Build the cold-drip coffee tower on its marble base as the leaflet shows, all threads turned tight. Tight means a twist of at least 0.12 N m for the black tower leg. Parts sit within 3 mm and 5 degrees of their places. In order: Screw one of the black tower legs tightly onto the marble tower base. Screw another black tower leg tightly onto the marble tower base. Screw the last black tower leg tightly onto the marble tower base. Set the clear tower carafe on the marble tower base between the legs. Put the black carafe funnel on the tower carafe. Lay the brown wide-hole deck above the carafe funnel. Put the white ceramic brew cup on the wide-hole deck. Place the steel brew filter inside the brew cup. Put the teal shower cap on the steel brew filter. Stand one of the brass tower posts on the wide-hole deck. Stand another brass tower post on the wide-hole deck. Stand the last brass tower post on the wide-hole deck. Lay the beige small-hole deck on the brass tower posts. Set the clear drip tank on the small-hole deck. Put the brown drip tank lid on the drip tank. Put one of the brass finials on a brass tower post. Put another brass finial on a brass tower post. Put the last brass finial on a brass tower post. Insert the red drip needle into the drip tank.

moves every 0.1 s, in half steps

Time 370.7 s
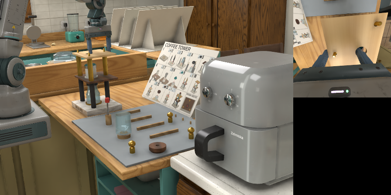C516 R446573687500600500414500449079e386480632

R501500499500500500512
hold
hold
hold
R500498500
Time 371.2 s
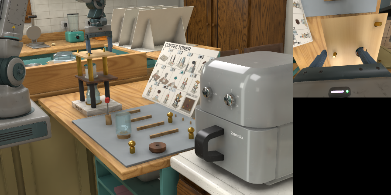C516 R447573686500600500414500449091e386480632

R500482500
R500458500
R501442493
R503440486500498500483
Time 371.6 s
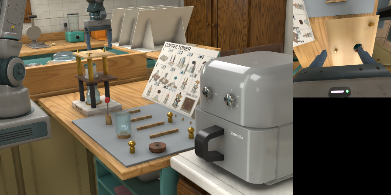C516 R447565686500600500414500449091e385479629

R511456466500494500500
R516472443500486500500
R525490410500480500500
R532500386500476500500
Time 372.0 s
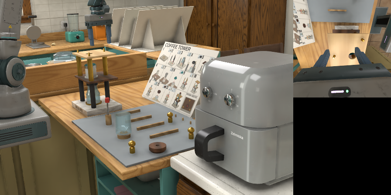C516 R450560673500600501420501440074e384477621

R536518374500472500500
R537536372499470501500
R536552374497470500500
R536560376497472500500
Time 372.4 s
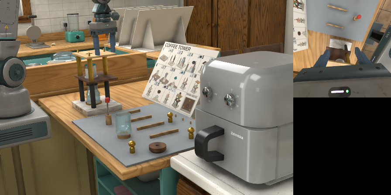C516 R458568647500600500434500425074e384475613

R535564378500472500500
R535566378500470500500
R535568378499470499500
R535566381499470499500
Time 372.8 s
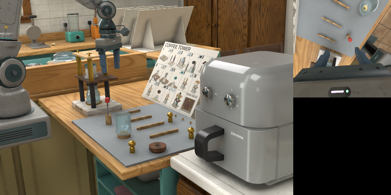C516 R465581623500600501450500413074e389476612

R535566378497470500500
R536566379499470501500
R535566381500470500500
R533564382499470499500
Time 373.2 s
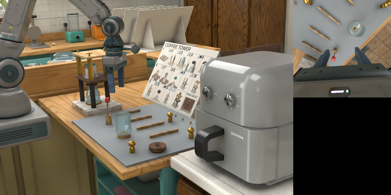C516 R471594599499600501469501405074e402480613

R529558395499472499500
R525550413499478499500
R517544445500486500500
R509542467499492499500
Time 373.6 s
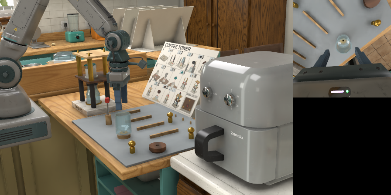C516 R476605583499600501482500402074e415486609

R503528489
R501512496
R500500500500500500500
hold
hold
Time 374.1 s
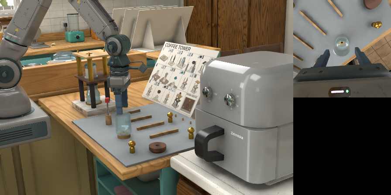C516 R476607582500600500483500401074e418487608

R499524501
R499548501
R499560501
R500550500e533522504
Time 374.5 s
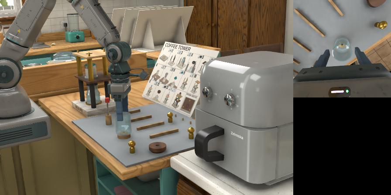C516 R476615582499600500483500401074e423490608

R499530501
hold
hold
R499500499500500500460
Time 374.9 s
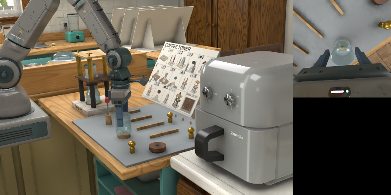C516 R476619582499600500483500401074e426492609

R500500500500500500460
R500500500500500500460
R500500500500500500490
R500500500500500500490
R500500500500500500490
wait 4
R500478500
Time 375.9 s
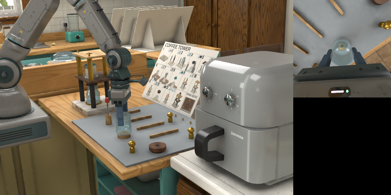C516 R476619582499600500483500401057e426492609

R500454500
R499432504
R493426513500498500500
R486426534500490500500
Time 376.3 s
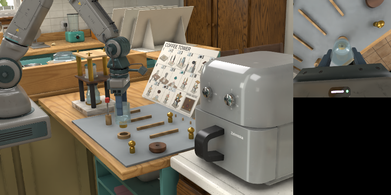C516 R475607583500600500483500401057e418487609

R478428557500480500500
R469424581500472500500
R463418595500470500500
R461414601500468500500
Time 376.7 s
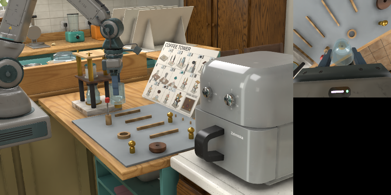C516 R470592598500600500500500400057e401479610

R459414603500468500500
R461414601501466501500
R459414603501466501500
R459414603501468501500
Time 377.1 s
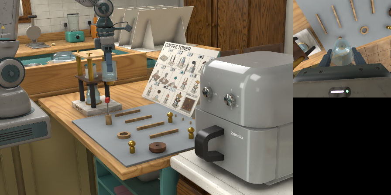C516 R462575618500600500523500403057e384475606

R459414603500468500500
R458414601499466501500
R456412603499466501500
R456414603501468501500
